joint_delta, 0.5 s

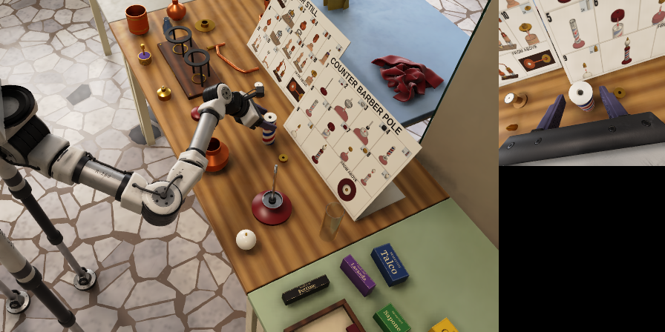R joints 45 73 -88 102 -145 69 60, 900 57 108, 72 1 -70, 2 -100 0, 64. Torso joints 625. Base. Camera 480 -841 1180, 22 56 -80, 94 -35 2

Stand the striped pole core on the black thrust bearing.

R489486490464488469489500 B500500500
